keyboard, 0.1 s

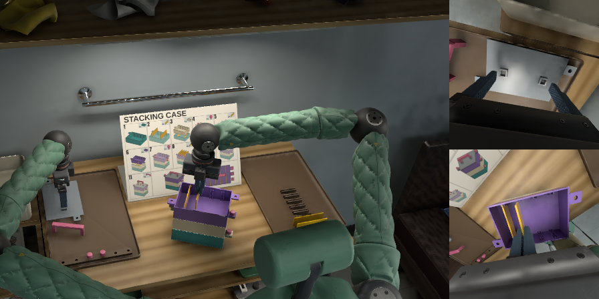R 65 1263 1320, 1 100 0, 99 -1 -14, 2. L -389 1409 1406, 0 100 0, -33 0 95, 109. Camera 1455, 7 64 77, 99 -11 0

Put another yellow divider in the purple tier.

R> f1 x2
